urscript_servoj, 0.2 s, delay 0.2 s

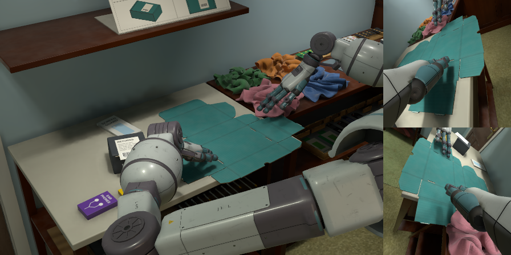R joints 80 48 -41 88 80 -80 -45, 785 -318 854, 3 -16 -99, 36 92 -14, 35, tips 72 128 92, 37 177 119, 6 190 126. L joints 85 55 -66 102 81 -54 -20, 721 197 791, 1 1 -100, -51 86 1, 35, tips 72 -128 92, 38 -178 119, 6 -189 126. Torso joints 398. Base. Camera -287 881 1732, 70 -48 -52, -57 -82 -2
servoj([1.3912, 0.8427, -0.7227, 1.5376, 1.3981, -1.3896, -0.7856]) # right
rq_move(180) # right
set_thumb([0.072, 0.128, 0.092]) # right
set_index([0.037, 0.177, 0.119]) # right
set_middle([0.006, 0.190, 0.126]) # right
servoj([1.4811, 0.9547, -1.1477, 1.7800, 1.4147, -0.9360, -0.3530]) # left
rq_move(179) # left
set_thumb([0.072, -0.128, 0.092]) # left
set_index([0.038, -0.178, 0.119]) # left
set_middle([0.006, -0.189, 0.126]) # left
set_torso([0.398])
set_base([0.000, 0.000, 0.0000])

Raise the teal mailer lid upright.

servoj([1.2508, 0.8698, -0.6884, 1.6680, 1.4075, -1.2808, -0.6166]) # right
rq_move(181) # right
servoj([1.4944, 0.9410, -1.1628, 1.7659, 1.4041, -0.9772, -0.3415]) # left
rq_move(211) # left
set_thumb([0.072, -0.127, 0.092]) # left
set_middle([0.007, -0.180, 0.136]) # left
set_base([0.000, 0.000, 0.0001])
